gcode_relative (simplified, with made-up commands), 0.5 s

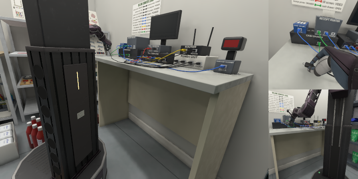R 62 -572 926, 36 -40 -84, -74 -67 0, 1, tips 12 28 104, 13 48 106, 5 37 55, -8 34 49, -18 34 44. Base. Camera -623 416 939, 36 -88 -31, -92 -39 6

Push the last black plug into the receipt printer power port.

G91 G1 X-45.3 Y-16.1 Z36.2 A-2.5 B0.0 C-20.2 S0.0
M100 (middle) 0.1 1.2 -1.9
M100 (ring) 0.1 0.9 -1.2
M100 (little) -0.5 1.7 -1.3
